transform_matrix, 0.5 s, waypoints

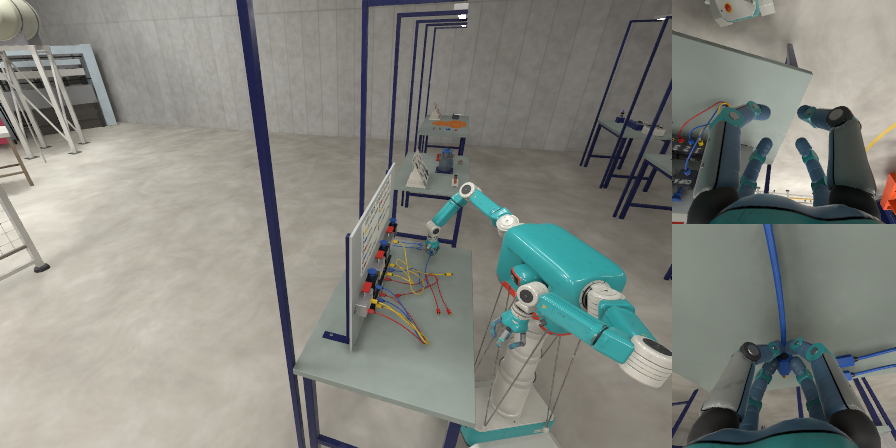R 229 -659 48, -15 -18 -97, 4 -98 17, 14, tips 0 -9 124, 10 0 124, 0 18 123, -17 0 123. L 378 267 319, 20 -5 -98, -54 83 -15, 44, tips 0 28 123, 29 0 123, 0 -29 123, -29 0 123. Base. Camera 1036 988 1230, -11 -87 -48, -99 13 -2
right matrix: 0.987 0.040 -0.154 0.229 0.013 -0.984 -0.177 -0.659 -0.159 0.173 -0.972 0.048; gripper: 0.014; thumb: 0.000 -0.009 0.124; index: 0.010 0.000 0.124; middle: 0.000 0.018 0.123; ring: -0.017 0.000 0.123
left matrix: -0.815 -0.543 0.200 0.378 -0.562 0.826 -0.049 0.267 -0.139 -0.153 -0.979 0.319; gripper: 0.044; thumb: 0.000 0.028 0.123; index: 0.029 0.000 0.123; middle: 0.000 -0.029 0.123; ring: -0.029 0.000 0.123
base: 0.000 0.000 0.000

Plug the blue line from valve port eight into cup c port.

right matrix: 0.925 0.370 -0.086 0.243 0.345 -0.913 -0.219 -0.648 -0.159 0.173 -0.972 0.081; gripper: 0.000; thumb: 0.000 0.009 0.113; index: -0.016 0.000 0.107; middle: 0.000 -0.004 0.110; ring: 0.005 0.000 0.110
left matrix: -0.815 -0.543 0.200 0.378 -0.562 0.826 -0.049 0.267 -0.139 -0.153 -0.978 0.319; thumb: 0.000 0.029 0.123
